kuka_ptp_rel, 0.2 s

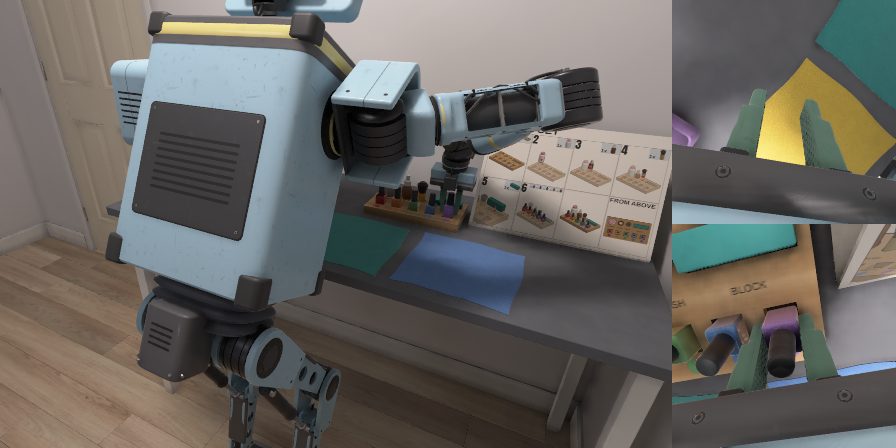R joints -41 118 48 119 82 -61 57, 448 -326 849, 12 1 -99, 0 -100 -1, 26. L joints 114 53 -77 140 90 -77 22, 366 124 995, 16 -36 -92, -91 -41 0, 31. Torso joints 407. Base. Camera -608 -497 1314, 80 39 -45, 44 -90 1

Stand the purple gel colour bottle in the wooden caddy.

R: PTP_REL {A1 -1.82, A2 -0.38, A3 1.62, A4 -0.20, A5 -0.77, A6 -0.46, A7 0.01}
R: GRIP(20.4)
